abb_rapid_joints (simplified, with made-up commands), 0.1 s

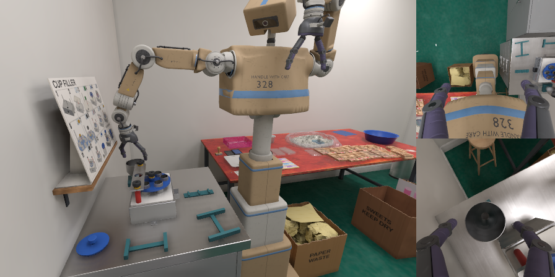R joints 8 101 -103 79 -9 28 24, -79 -665 1012, -22 13 -97, 51 86 0, 106, tips 0 -62 146, 0 60 147. L joints 160 -13 -118 81 -45 73 -71, 283 -15 1440, 0 0 -100, 0 -100 0, 126, tips 0 75 146, 0 -74 147. Torso joints 740. Base. Camera 941 -549 1409, -92 24 -30, 25 97 0
T_ROB_R: MoveAbsJ [7.6,100.6,-102.9,79.5,-9.3,27.9,24.0], v10, fine, tool0;
T_ROB_R: g_MoveTo 105.6;
T_ROB_R: Set_thumb [0.0,-61.8,146.2];
T_ROB_R: Set_index [0.0,60.5,146.6];
T_ROB_L: MoveAbsJ [159.9,-13.2,-117.8,81.2,-44.5,73.2,-70.9], v10, fine, tool0;
T_ROB_L: g_MoveTo 126.1;
T_ROB_L: Set_thumb [0.0,74.6,146.0];
T_ROB_L: Set_index [0.0,-74.0,146.6];
Set_torso [739.9];
Set_base [0.0,0.0,0.0];

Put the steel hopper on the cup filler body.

T_ROB_R: MoveAbsJ [7.7,98.0,-103.9,77.4,-7.8,27.2,25.1], v150, fine, tool0;
T_ROB_R: Set_thumb [0.0,-61.9,146.1];
T_ROB_R: Set_index [0.0,60.5,146.2];
